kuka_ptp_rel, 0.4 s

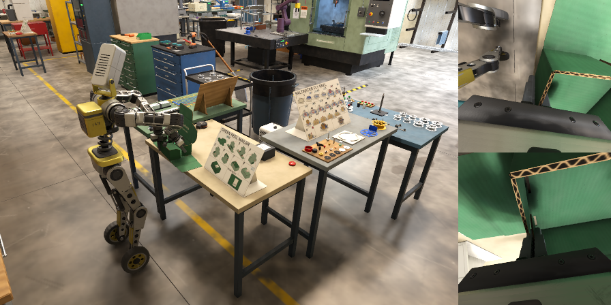R joints 87 39 -125 111 40 -57 98, 454 -169 51, 45 -2 -89, 3 100 0, 3. L joints 77 17 -113 97 74 -62 -9, 361 18 19, -2 -7 -100, 100 -9 -1, 3. Torso joints 469. Base. Camera -506 -1920 1120, 54 69 -48, 79 -61 0

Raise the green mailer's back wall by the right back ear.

R: PTP_REL {A1 0.01, A2 0.00, A3 0.01, A4 0.06, A5 -0.03, A6 -0.06, A7 0.04}
R: GRIP(4.3)
L: PTP_REL {A1 0.04, A2 -0.17, A3 -0.13, A4 0.20, A5 -0.58, A6 -0.05, A7 0.46}
L: GRIP(43.7)
